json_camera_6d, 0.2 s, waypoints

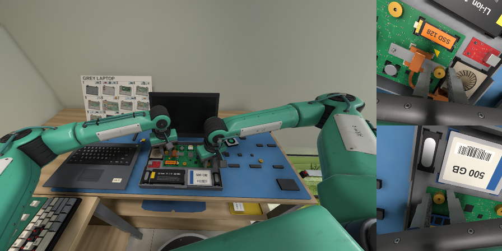R 91 171 567, -1 75 67, -93 25 -28, 25. L -105 126 605, 0 75 67, -97 17 -19, 25. Base. Camera 1335, 0 -75 -66
{"right": {"position": [0.091, 0.171, 0.567], "rotation": [0.376, 0.620, -0.689, -0.927, 0.246, -0.284], "gripper": 0.025}, "left": {"position": [-0.105, 0.126, 0.605], "rotation": [0.256, 0.643, -0.721, -0.967, 0.173, -0.189], "gripper": 0.025}, "base": [0.000, 0.000, 0.000]}

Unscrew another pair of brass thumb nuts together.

{"right": {"position": [0.091, 0.171, 0.567], "rotation": [-0.129, 0.662, -0.738, -0.992, -0.089, 0.094], "gripper": 0.025}, "left": {"position": [-0.105, 0.125, 0.605], "rotation": [-0.253, 0.643, -0.723, -0.967, -0.165, 0.192], "gripper": 0.025}, "base": [0.000, 0.000, 0.000]}
